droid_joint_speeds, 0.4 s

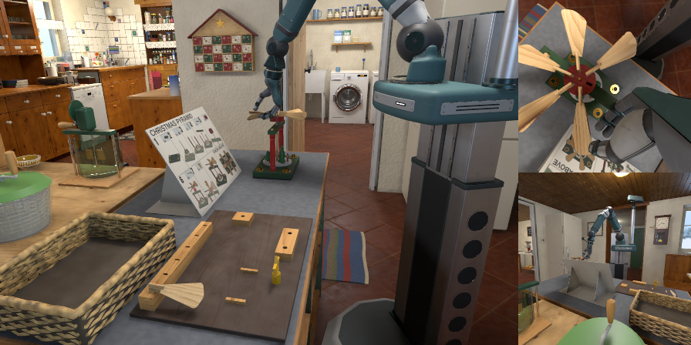R joints 43 32 114 22 166, 440 -362 256, 64 -39 -66, -60 29 -75, 16, tips 15 31 125, 21 62 126, 4 62 125. Torso joints 800. Base. Camera 630 925 479, -13 -93 -34, -99 15 -3

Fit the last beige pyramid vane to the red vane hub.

[-0.38, -0.01, 0.22, -0.21, -0.03, 0.84, 0.000, 0.000, 0.000, 0.000, 0.000, 0.000, 0.000, 0.000, 0.000, 0.000, 0.000, 0.000, 0.000]
